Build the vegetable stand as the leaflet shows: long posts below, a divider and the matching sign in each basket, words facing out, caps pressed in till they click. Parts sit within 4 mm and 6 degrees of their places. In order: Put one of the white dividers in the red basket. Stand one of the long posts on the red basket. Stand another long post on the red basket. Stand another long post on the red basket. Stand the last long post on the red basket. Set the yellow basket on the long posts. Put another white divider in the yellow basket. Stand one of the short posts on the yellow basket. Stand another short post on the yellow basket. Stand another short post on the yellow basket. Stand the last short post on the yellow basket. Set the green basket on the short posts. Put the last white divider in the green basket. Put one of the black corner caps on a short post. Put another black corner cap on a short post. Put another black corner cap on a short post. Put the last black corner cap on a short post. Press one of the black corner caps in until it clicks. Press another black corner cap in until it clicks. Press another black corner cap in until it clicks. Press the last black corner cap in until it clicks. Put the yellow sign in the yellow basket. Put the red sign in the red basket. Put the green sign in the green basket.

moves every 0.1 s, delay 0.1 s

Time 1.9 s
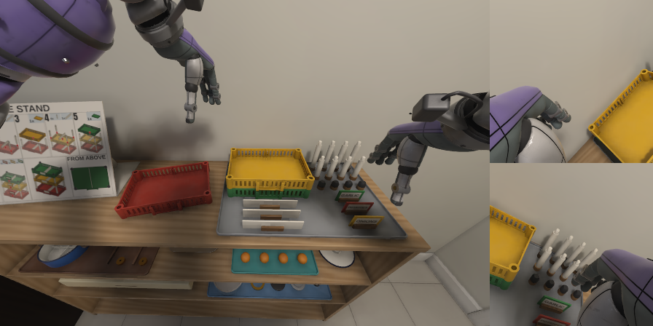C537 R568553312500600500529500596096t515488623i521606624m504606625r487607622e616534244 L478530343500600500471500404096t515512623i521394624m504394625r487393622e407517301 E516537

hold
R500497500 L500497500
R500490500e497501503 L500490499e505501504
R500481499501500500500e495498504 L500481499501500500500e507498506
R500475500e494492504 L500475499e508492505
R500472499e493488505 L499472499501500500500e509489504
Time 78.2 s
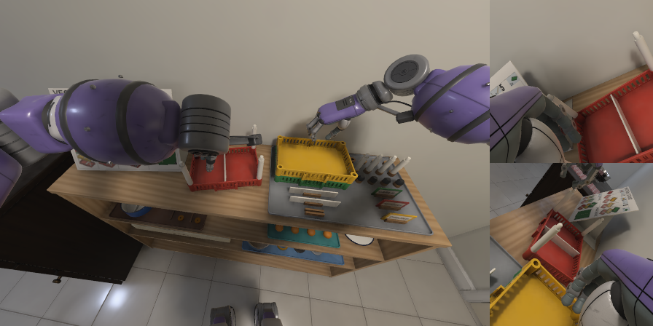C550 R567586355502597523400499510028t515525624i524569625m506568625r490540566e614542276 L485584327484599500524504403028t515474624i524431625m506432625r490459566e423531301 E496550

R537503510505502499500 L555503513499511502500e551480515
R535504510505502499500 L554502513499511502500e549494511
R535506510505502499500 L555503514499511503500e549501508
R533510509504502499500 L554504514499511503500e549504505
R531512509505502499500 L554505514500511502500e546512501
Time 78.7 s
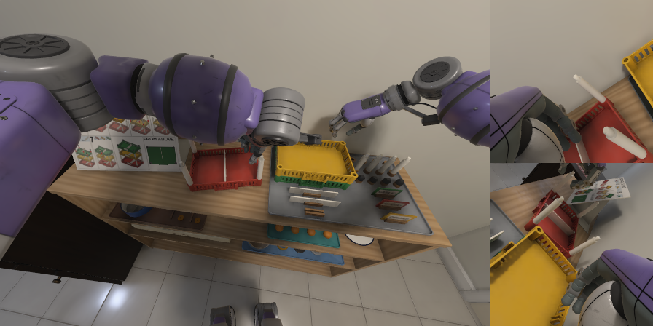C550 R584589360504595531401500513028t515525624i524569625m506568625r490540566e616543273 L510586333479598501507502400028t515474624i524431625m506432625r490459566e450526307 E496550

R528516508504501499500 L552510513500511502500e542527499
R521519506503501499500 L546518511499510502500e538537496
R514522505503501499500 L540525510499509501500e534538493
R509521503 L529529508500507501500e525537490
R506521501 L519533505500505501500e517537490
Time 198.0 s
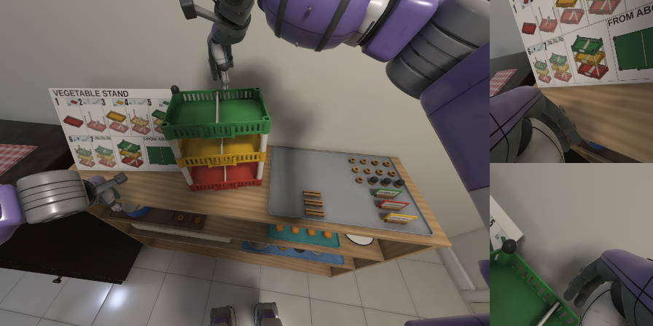C550 R491549364497600502462497593046t515516624i524577625m507577625r490540566e569518310 L409609307500600500569500428026t515474624i523432625m506433626r490460566e375534240 E496550

R555501489499495499500
R554500490499495499500e547504479
R554501490499495499500e546504475
R554501490499495499500e543506473
R555500489499495500500e541507470
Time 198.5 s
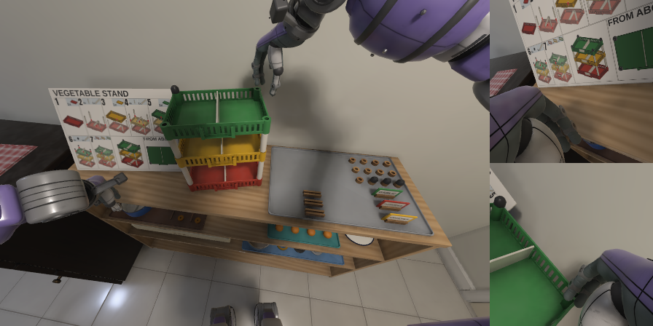C550 R520549358498600502454498589046t515516624i524577625m507577625r490540566e595522298 L408609307500600500569500428026t515474624i523432625m506433626r490460566e375534240 E496550

R554501490499495500500e537507469
R555500490500495499500
R554501490500495499500
R554501490499495499500
R555500490499495499500
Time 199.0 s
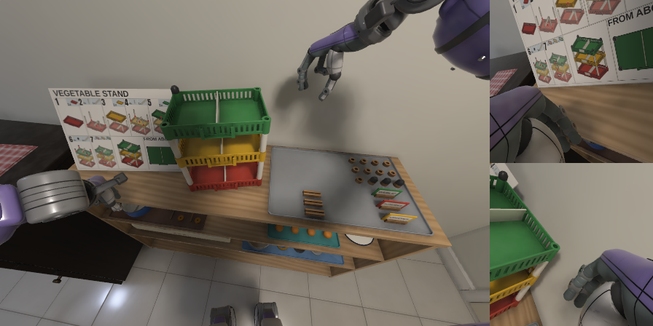C550 R549550352499600501446498584046t515516624i524577625m507577625r490540566e612525281 L408609307500600500569500428026t515474624i523432625m506433626r490460566e375534240 E496550

R554501489499496500500
R555500489500496500500
R555500490500495499500
R553501490499495499500
R553501490499495499500
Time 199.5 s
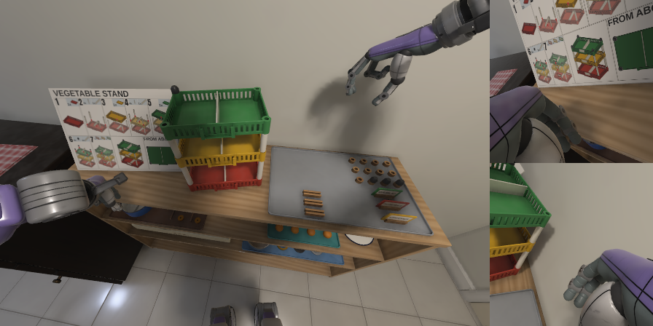C550 R581550346499600500438499578046t515516624i524577625m507577625r490540566e621528265 L408609307500600500569500428026t515474624i523432625m506433626r490460566e375534240 E496550

R553502490500495499500
R554504490500495499500
R551512490499495499500
R546523492499496500500
R539533493500496500500
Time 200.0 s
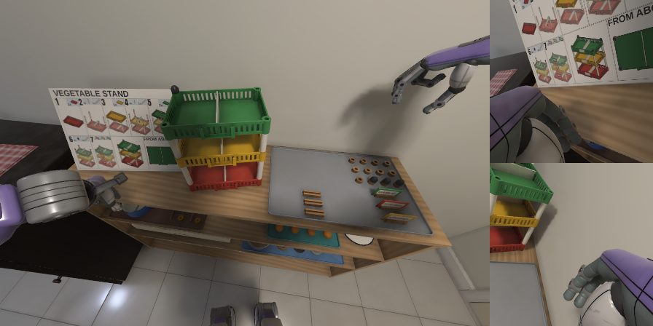C550 R605555341499600500432500573046t515516624i524577625m507577625r490540566e624529256 L408609307500600500569500428026t515474624i523432625m506433626r490460566e375534240 E496550

R531540494500497499500
R523543496500498499500
R516543497500498499500
R512544497
R510542498500499500500
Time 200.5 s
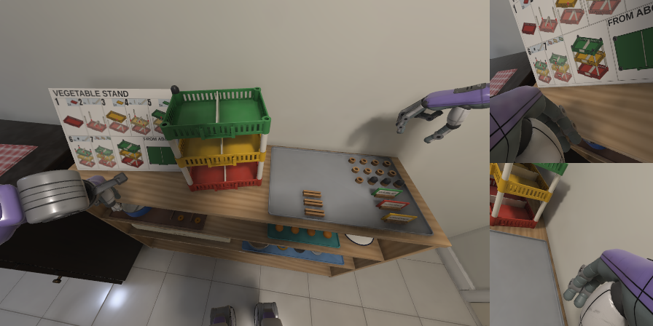C550 R617579339500600500429500570046t515516624i524577625m507577625r490540566e625531252 L408609307500600500569500428026t515474624i523432625m506433626r490460566e375534240 E496550

R508542499500499500500
R505541499
R503539499
R503536499
R502534500500499500500e497504506
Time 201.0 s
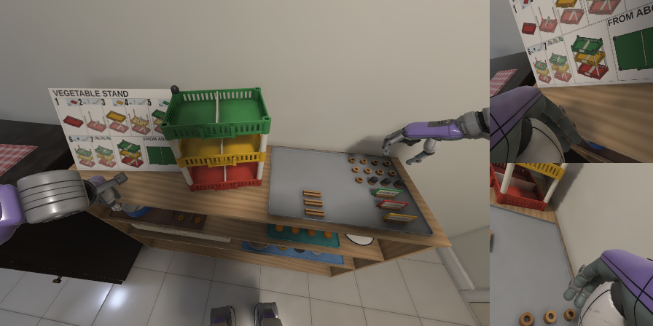C550 R620598338500600500428500570046t515516624i524577625m507577625r490540566e624535254 L408609307500600500569500428026t515474624i523432625m506433626r490460566e375534240 E496550

R501533500
R500531501
R500532499
R500527499
R500521500
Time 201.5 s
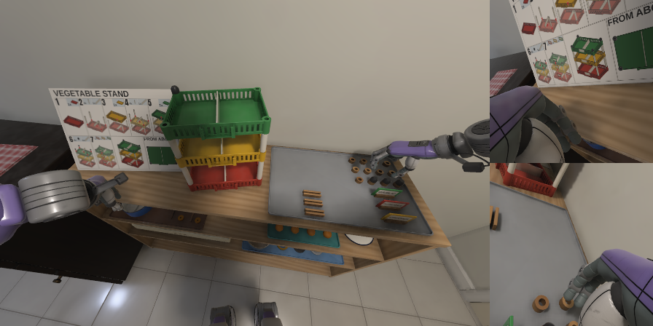C550 R620615338500600499428500569046t515516624i524577625m507577625r490540566e622539259 L408609308500600500569500428026t515474624i523432625m506433626r490460566e375534240 E496550

R500512500
hold
hold
hold
R500506500t500506500i500494500m500494500
R501513500t500512500i500489500m500488500
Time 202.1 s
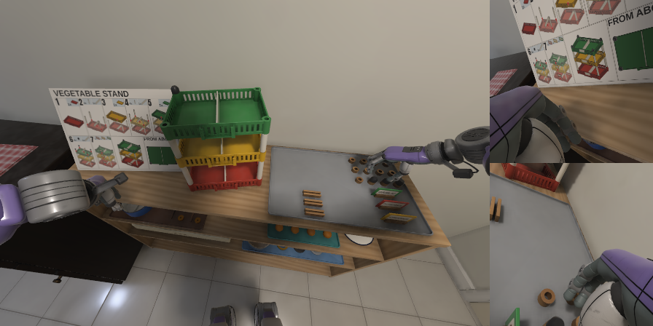C550 R620618339500600500428500569046t515516624i524577625m507577625r490540566e622541260 L408609308500600500569500428026t515474624i523432625m506433626r490460566e375534240 E496550

R500516500t500512500i500488500m500487500
R501515500t500511500i500487500m500487500
R500511500t500510500i500494500m500494500
R500507500t500504500i500494500m500494500
Rt500502499i499497499m500497499
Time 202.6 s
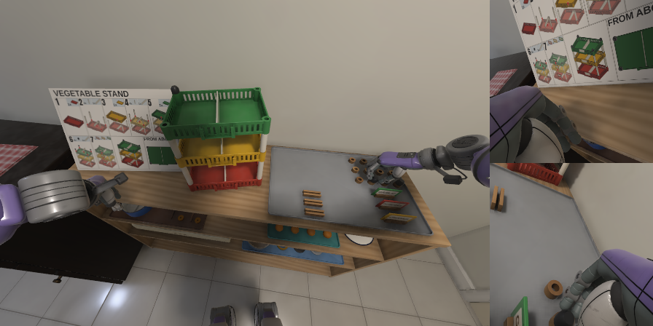C550 R620625339500600500428500569017t515530625i524563626m507562626r490540566e621544262 L408609308500600500569500428026t515474624i523432625m506433626r490460566e375534240 E496550

Rt501508497i498494498m499494497r500501498
Rt502516494i498492496m499492495r500500497
Rt502517494i499492497m499492496
Rt502517494i499490497m500491496r500500497
Rt502516495r500500497
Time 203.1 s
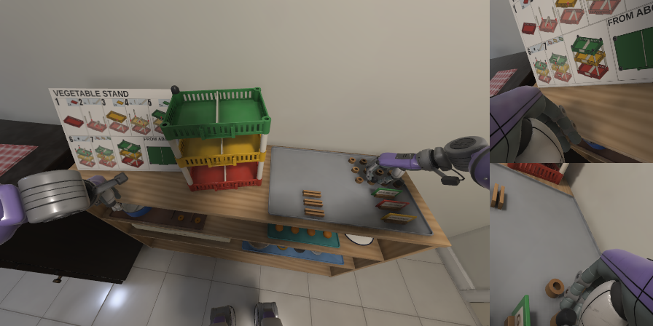C550 R620625339500600500428500569015t515532624i525562625m506561625r490540562e620544262 L408609308500600500569500428026t515474624i523432625m506433626r490460566e375534240 E496550

Ri498489497
R500498499r500500497
R500495499
R501492500
R501490500r500501498
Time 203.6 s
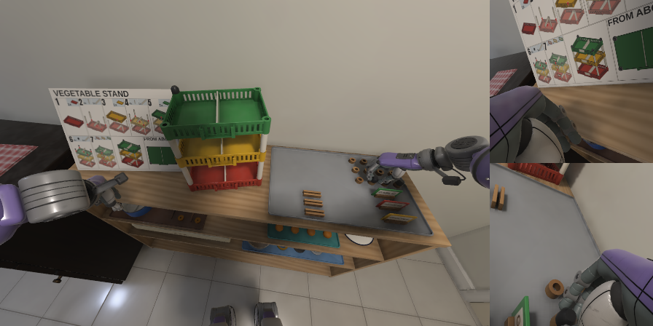C550 R620624338500600500428500569014t515532624i525561626m506560625r490540559e621543262 L408609308500600500569500428026t515474624i523432625m506433626r490460566e375534240 E496550

R500487500
R500485500
R500480500r500501499
R500475500
R499469500
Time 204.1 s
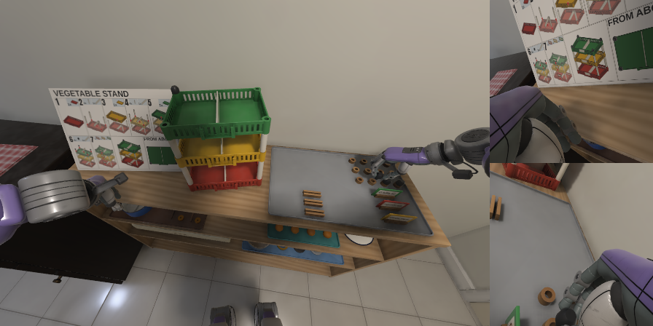C550 R620616338500600500428500569014t515531624i525561626m506560625r490542557e622539258 L408609308500600500569500428026t515474624i523432625m506433626r490460566e375534240 E496550

R499466500r499501499
R499464500
R498463500
R496462499
R494460498
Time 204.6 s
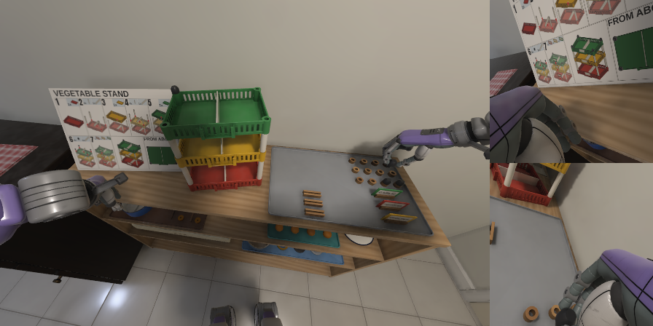C550 R619595338500600500428500569014t515531624i525561626m506559625r489543556e624534254 L408609308500600500569500428026t515474624i523432625m506433626r490460566e375534240 E496550

R490457498501501500500
R486457497501502501500i497489496m500493498
R479456495501502501500
R473458493501502501500
R464464491502503502500
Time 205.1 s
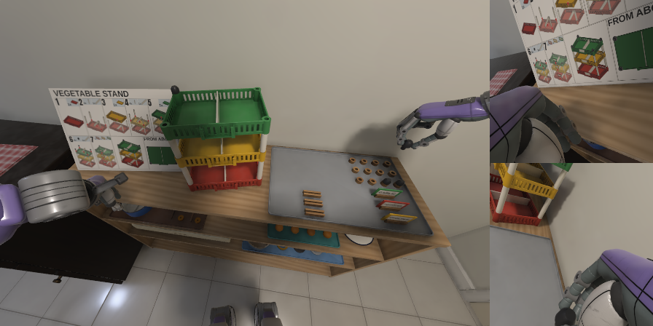C550 R611574336500600501429499571014t515531624i525561626m506559625r489543555e626530247 L408609308500600500569500428026t515474624i523432625m506433626r490460566e375534240 E496550

R456471489503504502500
R451481487503504502500e502499486
R447487486503505502500e502500488
R447493486502505503500e502501493
R445491486503505503500
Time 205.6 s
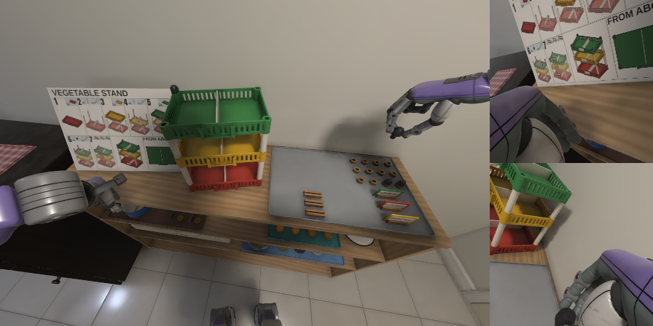C550 R584561329497600508436492577014t515531624i525561626m506559625r489543555e626528240 L409608307500600501569501428026t515474624i523432625m506433626r490460566e375534239 E496550

R446497487502505503500
R445495489503505502500
R447492496503505502500
R450490504503505503500
R451488512503505503500
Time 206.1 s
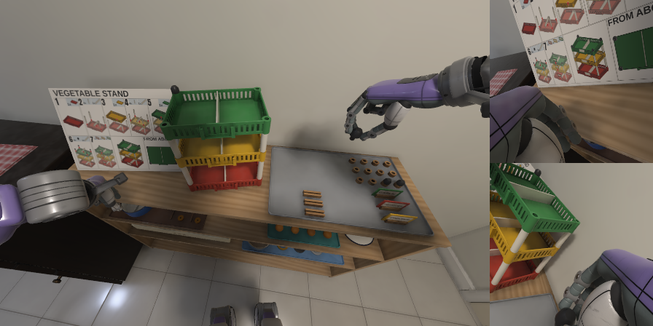C550 R559559326495599512443487581014t515531624i525561626m506559625r489543555e625529250 L408609307500600500569500428026t515474624i523432625m506433626r490460566e375534240 E496550

R450487518503505503500
R448488517503504502500e479498557
R447489513503504502500
R445490508503504502500
R444493504502505502500
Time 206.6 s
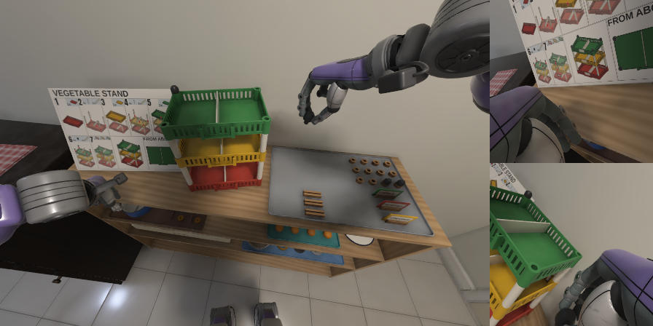C550 R531552333493598518450480584014t515531624i525561626m506559625r489543555e613528279 L408609307500600500569500428026t515474624i523432625m506433626r490460566e375534239 E496550

R445495499503505502500
R445496494503504502500e455493544
R446498489503504502500e451490539
R447499486503505502500
R450501482503505502500
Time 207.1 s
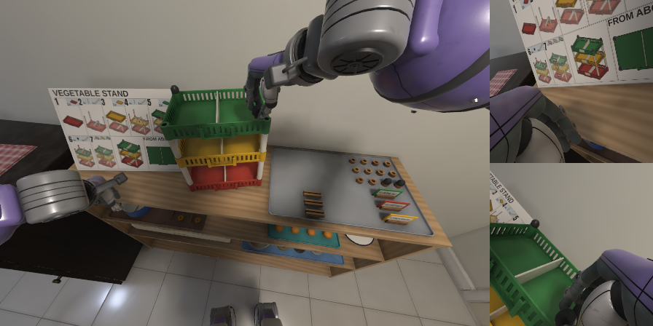C550 R499550331491597524459474587014t515531624i525561626m506559625r489543555e588525302 L408609307500600500569500428026t515474624i523432625m506433626r490460566e375534240 E496550

R456502483503505502500
R455500490503505502500t503516495i497488496
R450497498503505502500e441491516
R447495505503505502500
R446496507504505502500
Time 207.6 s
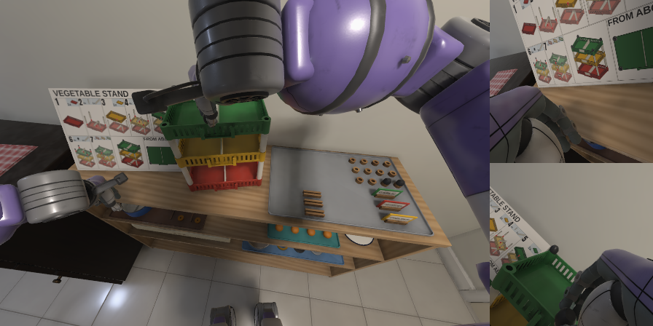C550 R477549327491595530467469589014t516531624i524561626m506559625r489543555e558521312 L408609307500600500569500428026t515474624i523432625m506433626r490460566e375534240 E496550

R449499508504504502500
R457502507503504502500e455498498
R469507505503503502500
R483510503502502501500t501516495m500494498
R494508501501501501500
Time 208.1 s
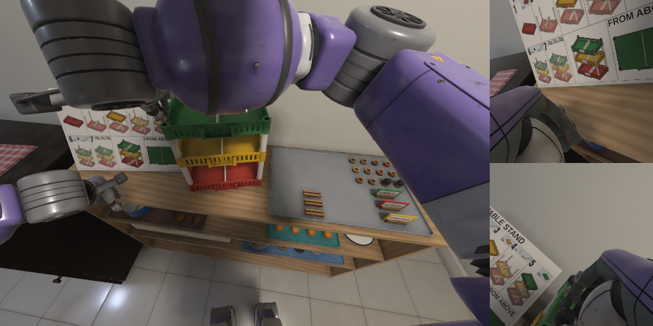C550 R454551330491593536475463590014t516531624i524561626m506559625r489543555e538521312 L409609307500600500569500428026t515474624i523432625m506433626r490460566e375534240 E496550

R499503500
hold
hold
R501501501
R502503502
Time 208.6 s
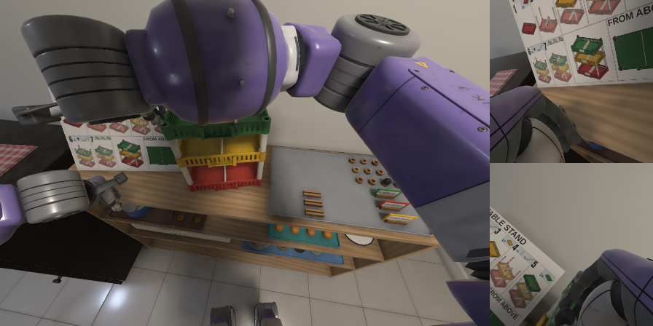C550 R454552331490593536476462589014t516531624i524561626m506559626r489543555e537522312 L409609307500600500569500428026t515474624i523432625m506433626r490460566e375534240 E496550

R503504503
R502504502t500516495
R501504501
hold
R500501499
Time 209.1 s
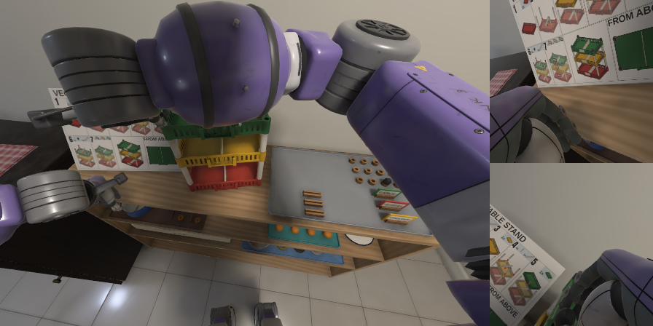C550 R454554332490593536476463590014t515531624i524561626m506559626r489543555e538523313 L408609307500600500569500428026t515474624i523432625m506433626r490460566e375534240 E496550

R500501498
R500501498
R501501498
hold
R500501500497501500500
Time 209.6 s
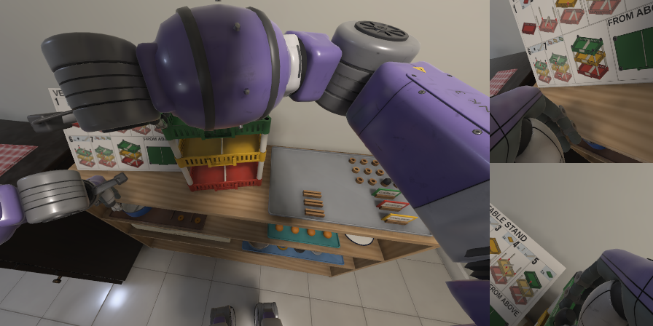C550 R455554331490593536476462589014t515531624i524561626m506559626r489543555e538524313 L408609307500600500569500428026t515474624i523432625m506433626r490460566e375534240 E496550

R499501502492501498500
R499502504489500497500
R499502505487499497500
R499503506486500497500
R498503506487500496500e496498499
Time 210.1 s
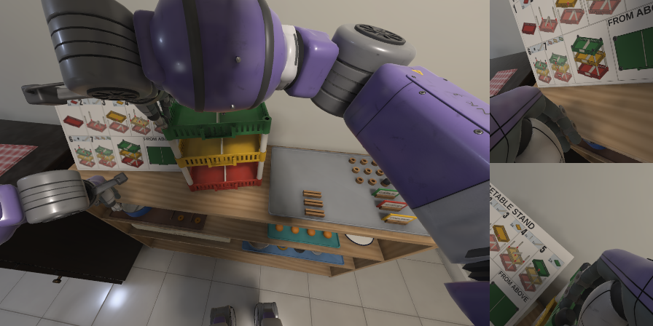C550 R454556332494598517475482595014t515531624i524561626m506559626r489543555e537525313 L408609307500600500569500428026t515474624i523432625m506433626r490460566e375534240 E496550

R499503505489500497500e496498499
R499503504492500498500e497500500
R500503503494500499500
R500501501
hold
